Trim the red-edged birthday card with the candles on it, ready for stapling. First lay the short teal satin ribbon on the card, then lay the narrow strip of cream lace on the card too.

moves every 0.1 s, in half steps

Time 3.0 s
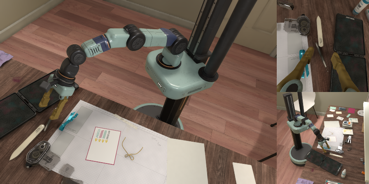C549 R440663357457580459427495568054e509610408

R519540468519480520500
R552522467516482502500
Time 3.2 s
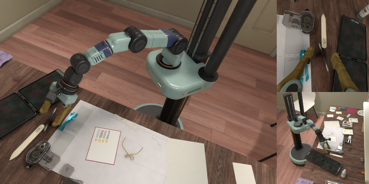C549 R443667353456581461423487562054e510610405

R560510473512486489500
R556506480507490485500
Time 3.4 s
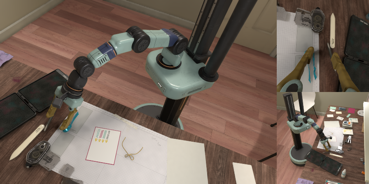C549 R450667351461584463419489558054e512609403

R546504484503492483500
R536504488500494483500
